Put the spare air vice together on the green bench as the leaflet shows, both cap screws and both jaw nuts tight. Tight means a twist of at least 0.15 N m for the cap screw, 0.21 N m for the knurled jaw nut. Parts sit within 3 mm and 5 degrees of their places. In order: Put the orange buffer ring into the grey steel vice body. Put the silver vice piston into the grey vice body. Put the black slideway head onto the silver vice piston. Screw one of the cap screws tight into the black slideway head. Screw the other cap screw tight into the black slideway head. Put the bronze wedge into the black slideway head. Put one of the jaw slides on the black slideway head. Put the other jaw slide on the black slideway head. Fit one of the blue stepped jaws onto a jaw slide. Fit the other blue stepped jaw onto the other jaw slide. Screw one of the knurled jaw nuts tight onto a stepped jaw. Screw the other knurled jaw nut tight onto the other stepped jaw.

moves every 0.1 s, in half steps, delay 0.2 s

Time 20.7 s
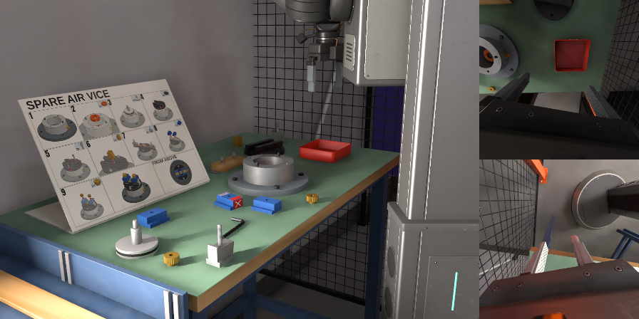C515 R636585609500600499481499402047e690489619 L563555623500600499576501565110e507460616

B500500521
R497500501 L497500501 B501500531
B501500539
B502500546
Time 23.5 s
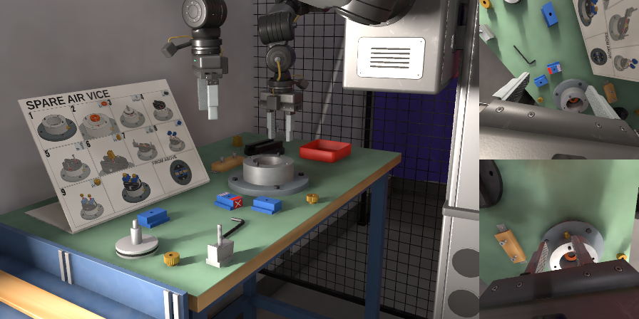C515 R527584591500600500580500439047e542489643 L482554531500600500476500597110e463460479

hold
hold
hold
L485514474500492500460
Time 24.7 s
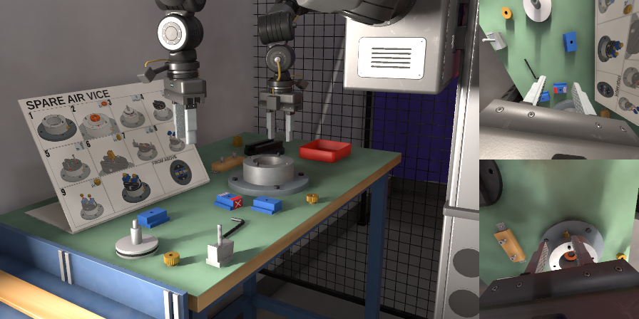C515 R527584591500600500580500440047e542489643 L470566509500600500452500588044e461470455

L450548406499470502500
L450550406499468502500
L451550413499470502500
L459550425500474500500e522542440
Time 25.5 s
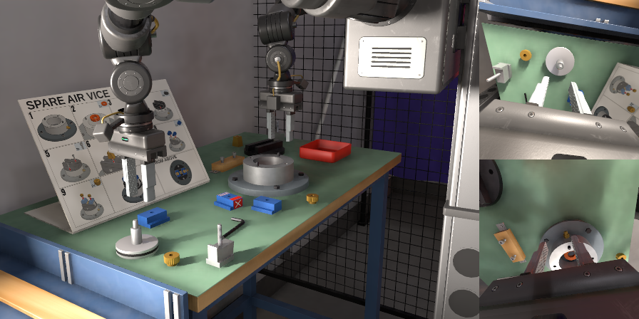C515 R527584591500600500580500440047e542489643 L452585476501600500423500563040e468486426

L499508497500498500500
hold
hold
L500500500
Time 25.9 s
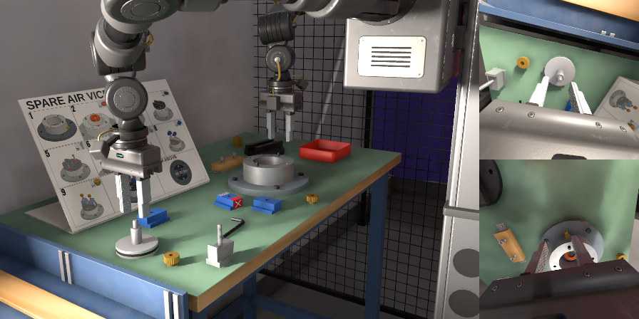C515 R527584591500600500580500440047e542489643 L450590473500600500419500559040e469489425

hold
hold
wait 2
L501518503
L498536504
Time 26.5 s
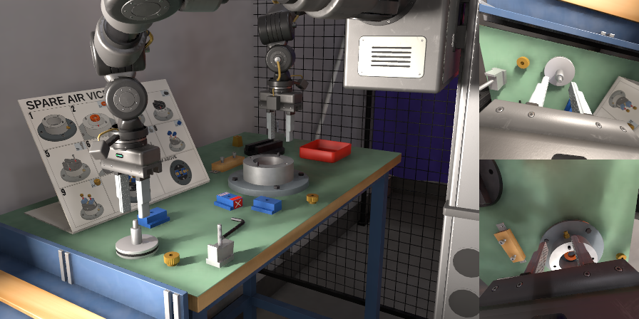C515 R527584591500600500580500440047e542489643 L450590473500600500419500559040e469489424

L498552504
L499554502
L502548501
L500538500
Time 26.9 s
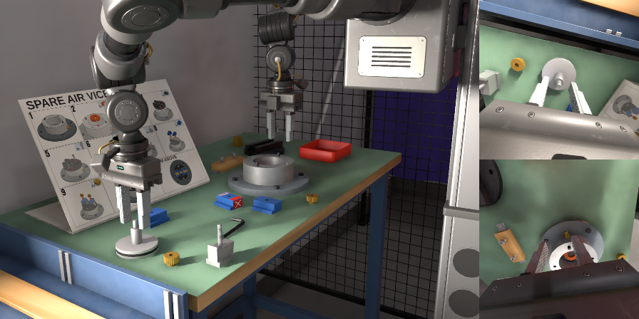C515 R527584591500600500580500440047e542489643 L450597474500600500419500559040e468492426

L502524501
L500512500
hold
hold
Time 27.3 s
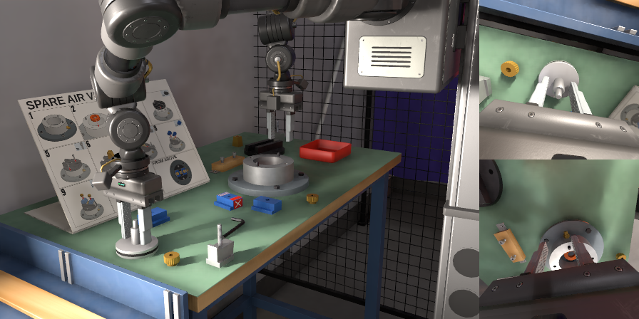C515 R527584591500600500580500440047e542489643 L450604474500600500419500559040e467496429

hold
L502500501500500500460
hold
hold
hold
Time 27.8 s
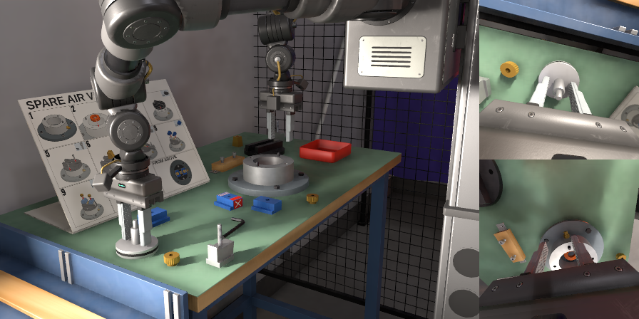C515 R527584591500600500580500440047e542489643 L450604474500600500419500559031e467497428

hold
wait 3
R505496533 L502466501
R508492567 L504434506
R513488598 L514406522499498502500
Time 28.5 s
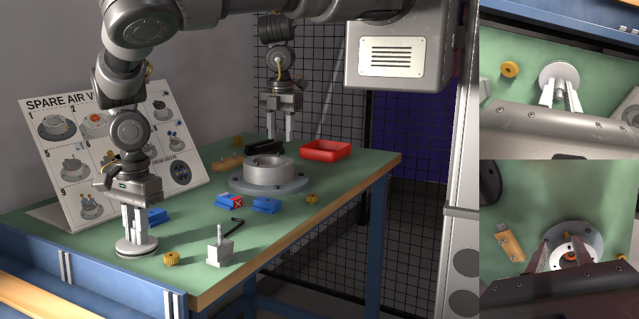C515 R527584591500600500580500440047e542489643 L450604474500600500419500559019e467497429

R517488610 L530402542e497448507
R517488619 L545420566e485456533
R515488618 L557448584500500500500e476470555
R512488615 L564474592e470484578
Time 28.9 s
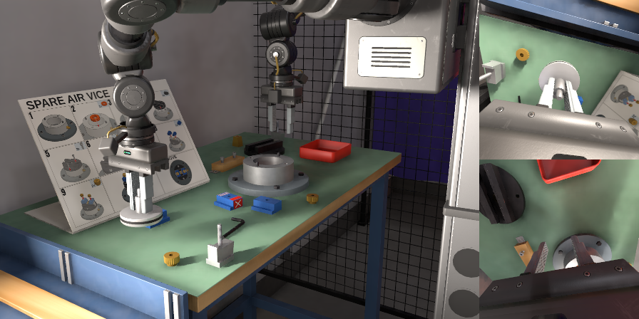C515 R530582609500600500580500440047e554487655 L454587479499600500419499558019e468489427

R512490610 L566488597e468490593
R511498599 L568494598
R510508585 L572494600
R506518560 L570494599
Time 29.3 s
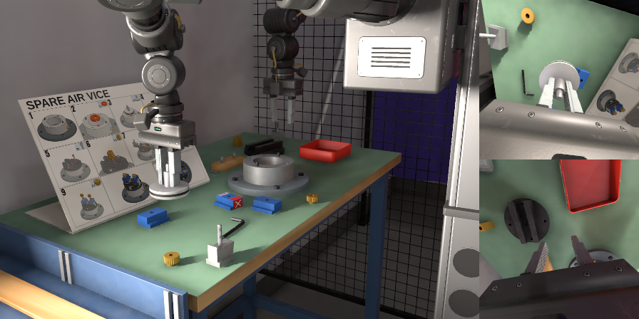C515 R532580631500600499580500440047e571484667 L466583496499600500419500558019e462485440

R504524535 L568494598500498500500
R502518514 L566494597e494496627
L568494598e503498631
Re496494498 L569494596e510498625
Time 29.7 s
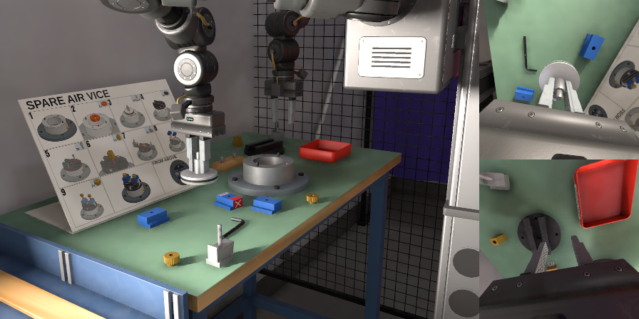C515 R534584642500600499580499440047e579486671 L479582515499600500418500558019e458486463

L571494597e516502621
L569494596e525498621
L569496596
L568494598
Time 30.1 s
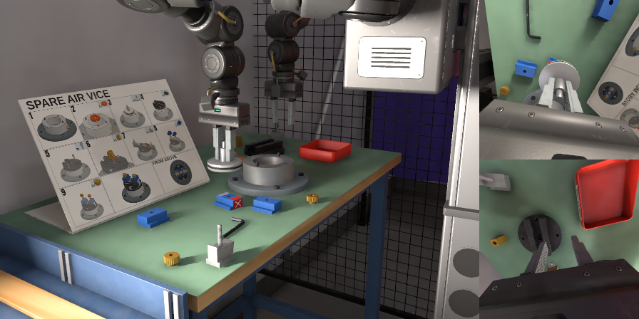C515 R534584642500600500580500440047e579485671 L493581534499600500418500557019e460485488

L568494598503498499500
L568494598
L566498593
R501500498 L558504582500500500500
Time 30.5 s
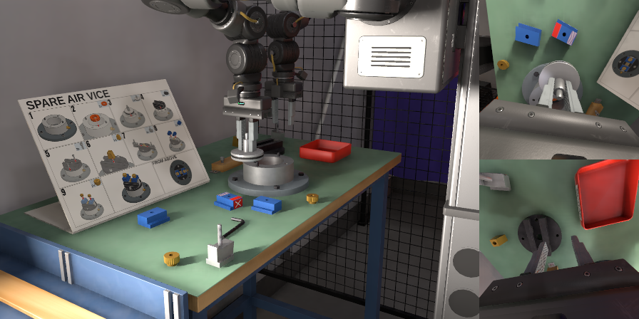C515 R534584642500600500580500440047e579485670 L506581553500600500418500557019e468486510

L549512568
L534520548
L519526526
L507518510
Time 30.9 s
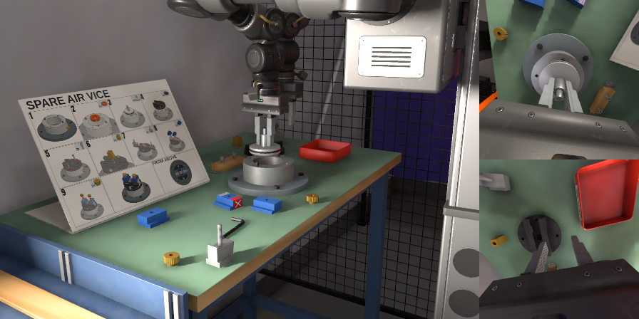C515 R534584642500600500580500440047e579486670 L517582568500600500418500557019e478488527

hold
hold
hold
L500498500
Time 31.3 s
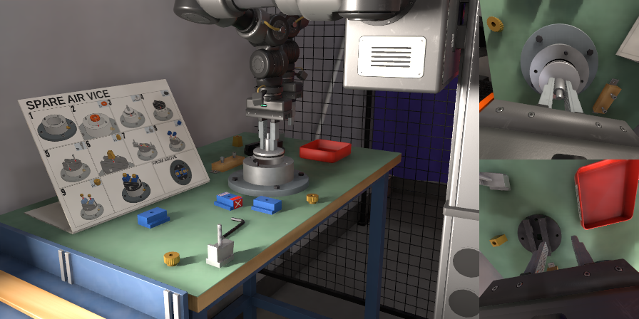C515 R534584642500600500580500440047e579486670 L518586570500600500418500557019e481492530

hold
hold
hold
hold
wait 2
